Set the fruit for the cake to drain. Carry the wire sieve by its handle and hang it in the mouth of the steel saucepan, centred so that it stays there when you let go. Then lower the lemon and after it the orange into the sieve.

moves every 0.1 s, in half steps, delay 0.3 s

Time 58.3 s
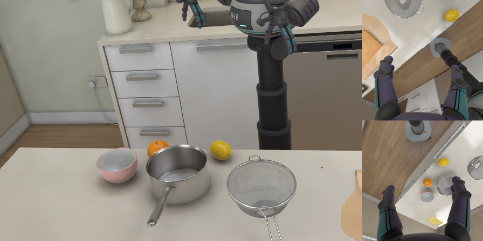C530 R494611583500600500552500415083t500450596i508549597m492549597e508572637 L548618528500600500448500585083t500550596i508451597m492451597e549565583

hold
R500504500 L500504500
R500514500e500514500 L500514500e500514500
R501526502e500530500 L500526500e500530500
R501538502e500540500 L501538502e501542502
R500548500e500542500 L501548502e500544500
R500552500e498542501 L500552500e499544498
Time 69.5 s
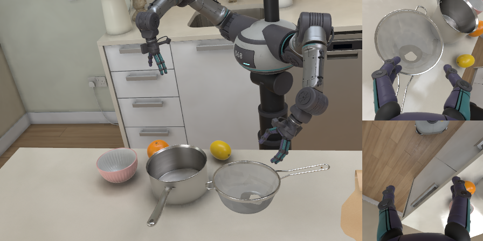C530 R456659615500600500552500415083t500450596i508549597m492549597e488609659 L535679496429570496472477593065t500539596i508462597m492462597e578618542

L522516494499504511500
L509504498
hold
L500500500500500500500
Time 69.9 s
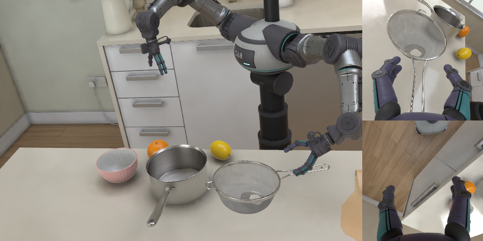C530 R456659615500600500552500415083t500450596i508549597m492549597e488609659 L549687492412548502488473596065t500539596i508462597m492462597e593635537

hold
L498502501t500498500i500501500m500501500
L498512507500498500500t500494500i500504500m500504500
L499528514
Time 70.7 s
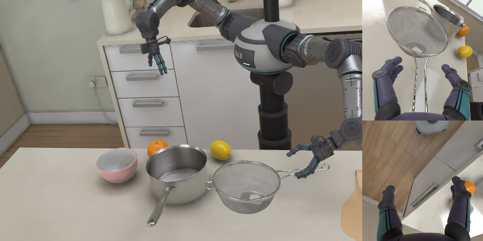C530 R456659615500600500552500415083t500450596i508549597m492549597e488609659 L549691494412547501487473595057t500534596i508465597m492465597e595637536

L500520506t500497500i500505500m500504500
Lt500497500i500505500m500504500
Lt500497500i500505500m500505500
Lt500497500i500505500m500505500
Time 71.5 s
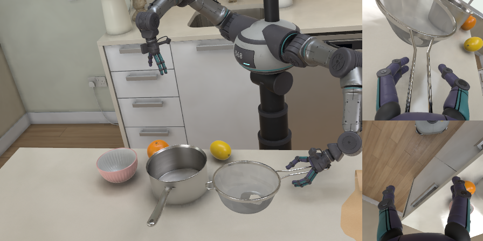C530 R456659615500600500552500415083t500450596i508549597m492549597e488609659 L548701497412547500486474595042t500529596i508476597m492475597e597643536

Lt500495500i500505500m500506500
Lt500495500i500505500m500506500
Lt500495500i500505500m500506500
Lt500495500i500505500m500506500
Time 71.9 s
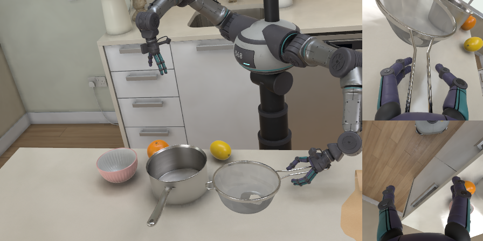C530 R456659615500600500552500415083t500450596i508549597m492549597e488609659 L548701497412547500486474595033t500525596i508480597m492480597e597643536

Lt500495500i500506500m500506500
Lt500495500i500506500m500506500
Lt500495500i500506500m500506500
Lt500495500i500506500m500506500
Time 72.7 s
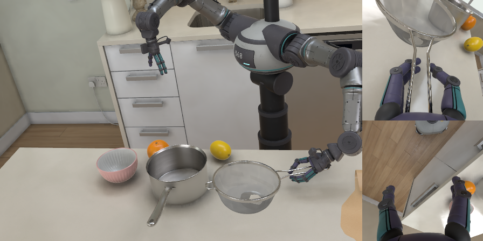C530 R456659615500600500552500415083t500450596i508549597m492549597e488609659 L548701497412547500486474595007t500512596i508494597m492494597e597643536

Lt500495500
Li500502499m500501499
L500500503t500490494i500510495m500509496
Lt500485489i500515491m500515492
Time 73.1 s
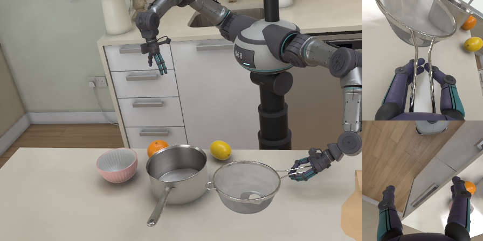C530 R456659615500600500552500415083t500450596i508549597m492549597e488609659 L548701497412547500486474595000t500507596i508498597m492499597e597643536

L498498501t500486490i500513492
Lt500488492i500511493
Li500509495m500509495
Lt500490494
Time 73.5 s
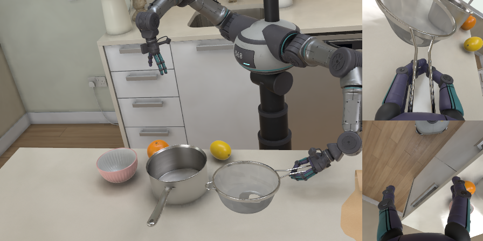C530 R456659615500600500552500415083t500450596i508549597m492549597e488609659 L548701497412547500486474595000t500501593i508503595m492503595e597643536

L498492501
L494476502502502499500
L487454503503504497500m500506496
L480436504502506496500
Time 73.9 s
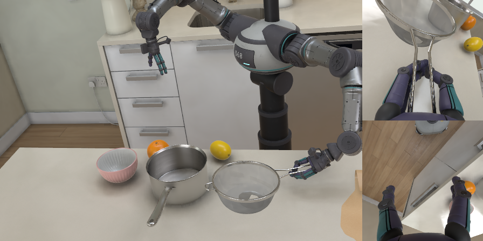C530 R456659615500600500552500415083t500450596i508549597m492549597e488609659 L548701497412547500486474595000t500500593i508504594m492507593e597643536

L476420505502508496500t500487492i500511493m500509494
L471408506503510495500t500485489i500514491m500511492
L467406508503512495500t500483486i500516489m500513490
L458410510503514495500t500484486i500515489m500512490
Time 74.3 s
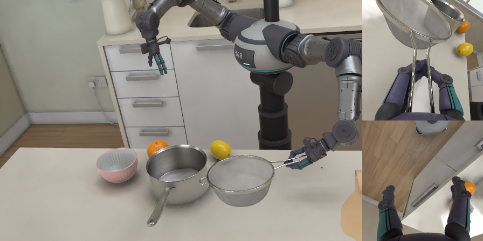C530 R456659615500600500552500415083t500450596i508549597m492549597e488609659 L545691498413549503488473596000t500500593i508504594m492507593e594635537

L445422510502516496500t500484485i500515488m500512490
L430440513500520497500i500514488m500511490
L418464515502524499500t500485489i500516487m500512490
L411484516501528502500t500487492i500516488
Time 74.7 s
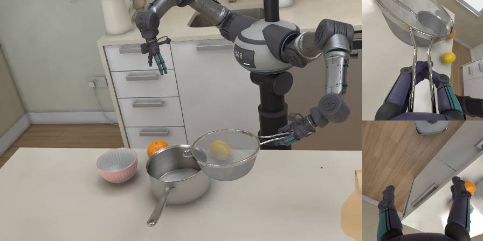C530 R456659615500600500552500415083t500450596i508549597m492549597e488609659 L535670500417553514497471596000t500491587i508510591m492513589e585621541

L408502516501528502500m500510492
L408512516500526503500t500486488
L420518514500522503500t500485485
L440520510500516503500i500516487
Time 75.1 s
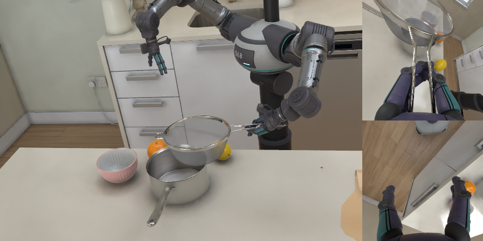C530 R456659615500600500552500415083t500450596i508549597m492549597e488609659 L516666503422554531516470594000t500490588i508511591m492516588e571624539

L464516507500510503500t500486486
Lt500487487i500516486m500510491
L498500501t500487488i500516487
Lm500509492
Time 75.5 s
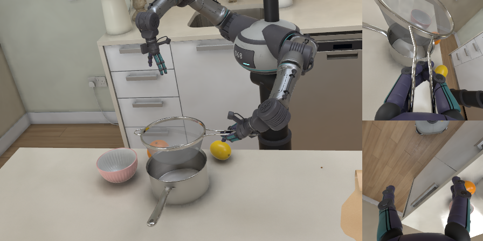C530 R456659615500600500552500415083t500450596i508549597m492549597e488609659 L503669506425553540527470591000t500489587i508511591m492515588e560632537

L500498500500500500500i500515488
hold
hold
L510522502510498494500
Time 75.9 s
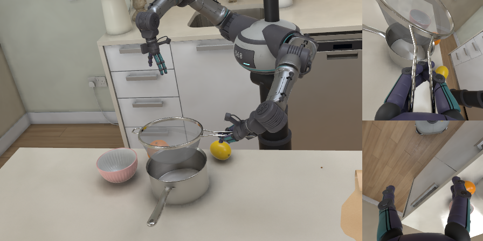C530 R456659615500600500552500415083t500450596i508549597m492549597e488609659 L502670506426553541528470591000t500488587i508511590m492516588e558635537

L517544504519498489500
L515562503518498490500
L510568502510500494500i500513489
L504558502t500487487
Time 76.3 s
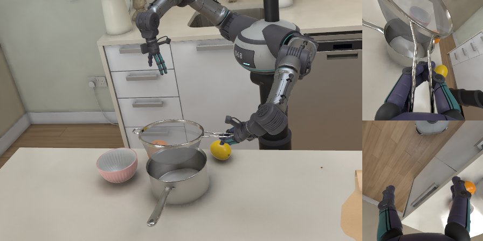C530 R456659615500600500552500415083t500450596i508549597m492549597e488609659 L504673506427554543526464590000t500488587i508512590m492516588e558636537

L501540502
L501528502
L502522499500498500500t500488490i500512490
L502514499
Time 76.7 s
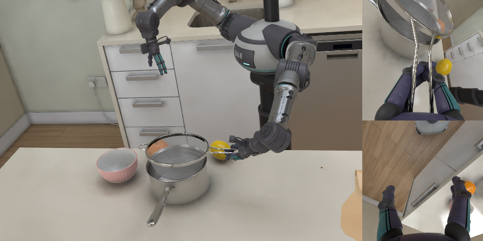C530 R456659615500600500552500415083t500450596i508549597m492549597e488609659 L505687507430554546525457587000t500487586i508513590m492516588e557646535

Lt500489490i500511491
Lt500489489
Lt500488488i500510492m500509491
L501498502502500499500
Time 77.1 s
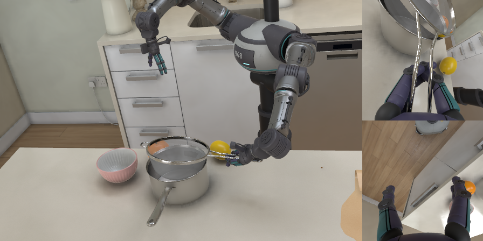C530 R456659615500600500552500415083t500450596i508549597m492549597e488609659 L505690507429554546524457587000t500487587i508514589m492516588e557648535

L500498506506496495500t500489489i500511491
L498496513511492491500t500491490m500505495
L496496517515492490500t500492492i500509492m500505496
L496498517514492488500t500493494i500508493
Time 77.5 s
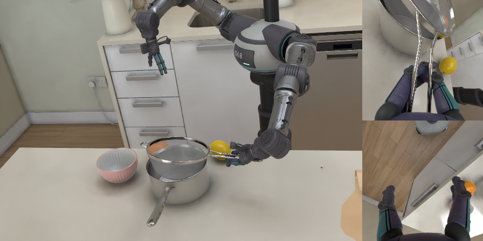C530 R456659615500600500552500415083t500450596i508549597m492549597e488609659 L505690507430554546523455587000t500484585i508515589m492519585e556647535

L495500515512492490500t500493495
L496500514511492491500
L499502511509492492500t500492493e490488504
L499504508509494492500t500492492
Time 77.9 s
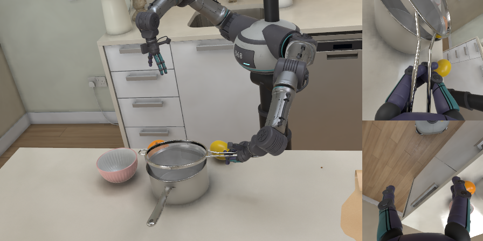C530 R456659615500600500552500415083t500450596i508549597m492549597e488609659 L504690511432555548515447583000t500484585i508516588m492519586e556644536

L499508508509496495500
L501512507507496496500
hold
hold
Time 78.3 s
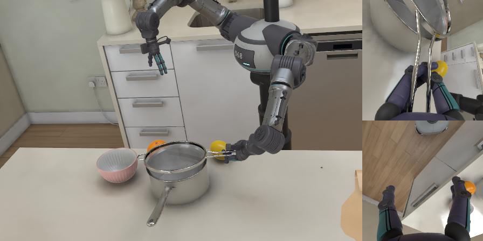C530 R456659615500600500552500415083t500450596i508549597m492549597e488609659 L504691513433556548507440580000t500484585i508516588m492519586e555641537

Li500507494
Lt500493494
hold
L500498503507498499500
L502496506513496499500t500493493
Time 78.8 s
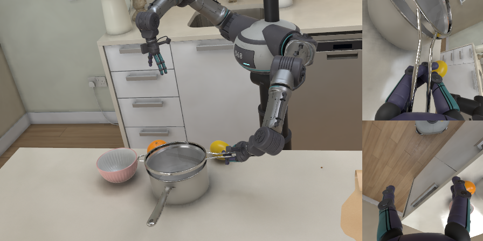C530 R456659615500600500552500415083t500450596i508549597m492549597e488609659 L504692514433556549505438578000t500484584i508516588m492519586e554642537

L502496506514496498500
L502496506511496498500
L501498504507498499500
hold
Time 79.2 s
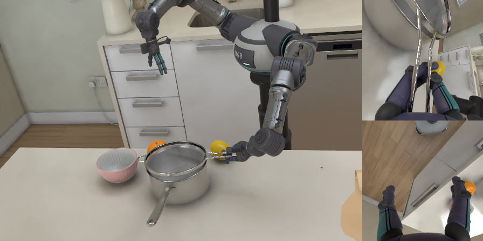C530 R456659615500600500552500415083t500450596i508549597m492549597e488609659 L504692514433553551504433575000t500484585i508516588m492519586e554642537

hold
Li500505496m500504496
Lt500498499i500502499m500501499
Lt500500501i500499500m500499500
Lt500501501
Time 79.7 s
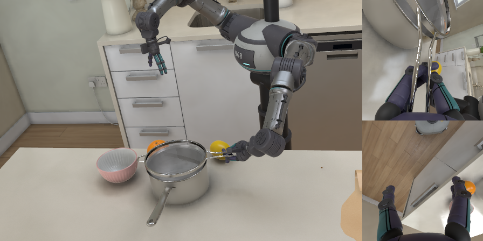C530 R456659615500600500552500415083t500450596i508549597m492549597e488609659 L504691515433552553503430572000t500484585i508515589m492518586e555643537

Lt500501500i500500499m500499500
Lt500502500i500499499
Lt500507503i500493503m500492504
Lt500518509i500482507m500482508
Lt500528511i500472509m500478510
Li500472507m500475509
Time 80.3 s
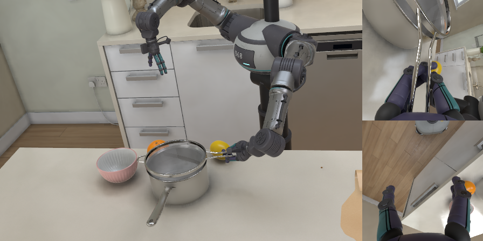C530 R456659615500600500552500415083t500450596i508549597m492549597e488609659 L504691515433552553503430572000t500485584i508515588m492518586e555643537

Lt500525508i500477505m500476507
Lt500521505i500481503m500475505
Lt500516502i500487501m500479503
Lt500512500i500488500m500483501
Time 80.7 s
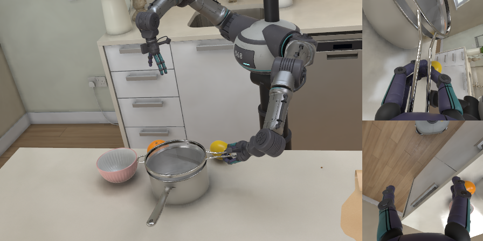C530 R456659615500600500552500415083t500450596i508549597m492549597e488609659 L504691515433552553502430572000t500500591i508498594m492505592e555643537

Lt500512500i500488500m500486500
Lt500510500i500490500m500489500
Li500494500
Lt500502500m500497500
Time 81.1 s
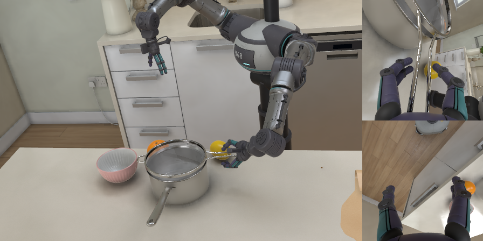C530 R456659615500600500552500415083t500450596i508549597m492549597e488609659 L504691515432552553502430572033t500523596i508478597m492479597e555643537

hold
hold
L500498497490500501500t500504500i500497500m500497500
L500494494476498503500t500507500i500493500m500493500
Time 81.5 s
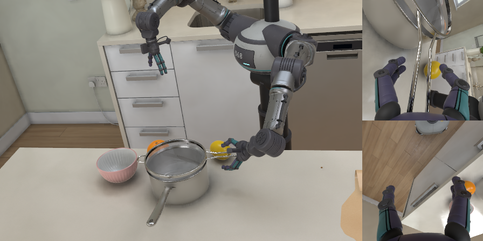C530 R456659615500600500552500415083t500450596i508549597m492549597e488609659 L504691515432552553502430572052t500532596i508469597m492469597e555643537

L499490493459498504500t500510500i500490500m500490500
L499486490449498505500t500510500i500490500m500490500
L499476487443498504500
L499464490442500503500
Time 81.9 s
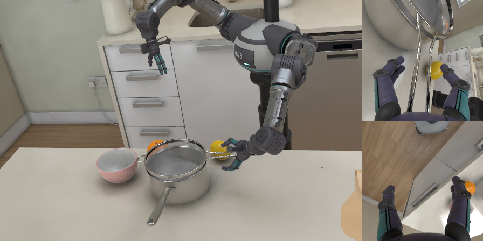C530 R456659615500600500552500415083t500450596i508549597m492549597e488609659 L504691514432555548503436577057t500535597i508466597m492466597e555640537

L500440500445508500500
L501420510453518498500
L503416524469534492500
L506428537483546486500
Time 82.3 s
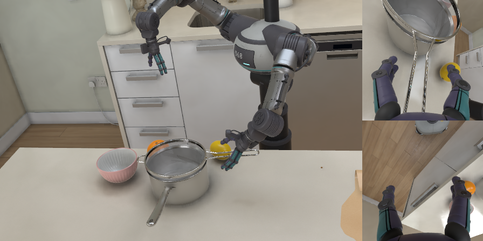C530 R456659615500600500552500415083t500450596i508549597m492549597e488609659 L504685511430568519504477597077t500545597i508456597m492456597e560622543

L508458546490554485500
L507490547495558488500
L507524547498558491500
L507554544500556494500
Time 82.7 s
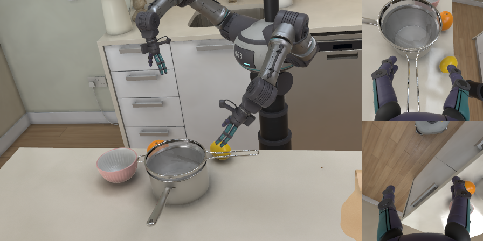C530 R456659615500600500552500415083t500450596i508549597m492549597e488609659 L504670516438576520525496597077t500545597i508456597m492456597e560613549

L505574543503552497500
L506582540504548499500e470544481
L505572530504538502500e471542485
L503552521504526502500
